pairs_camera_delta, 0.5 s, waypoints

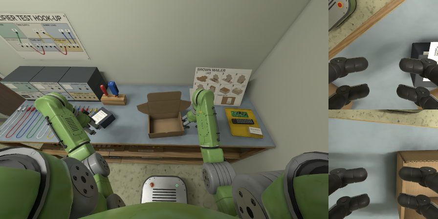R 171 97 705, -1 58 81, -100 7 -6, 34, tips 18 -25 131, 18 25 131, -18 25 131, -18 -25 131. L -410 104 663, 13 49 86, -77 -49 40, 34, tips 18 25 131, 18 -25 131, -18 -25 130, -18 25 130. Base. Camera 780, 0 -58 -81

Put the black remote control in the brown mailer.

R: position x=-3 y=+1 z=-3 rotation rx=+0.1 ry=+0.1 rz=-0.1 grip=+1 thumb thumb_x=+0 thumb_y=+0 thumb_z=+0 index index_x=+0 index_y=+0 index_z=+0 middle middle_x=+0 middle_y=+1 middle_z=+0 ring ring_x=+0 ring_y=-1 ring_z=+0 | L: position x=-3 y=+2 z=-2 rotation rx=+0.1 ry=+0.1 rz=-0.1 grip=+1 thumb thumb_x=+0 thumb_y=+0 thumb_z=+0 index index_x=+0 index_y=+0 index_z=+0 middle middle_x=+0 middle_y=-1 middle_z=+0 ring ring_x=+0 ring_y=+0 ring_z=+0 | base forward=+19 left=-28 turn_left=-0.1
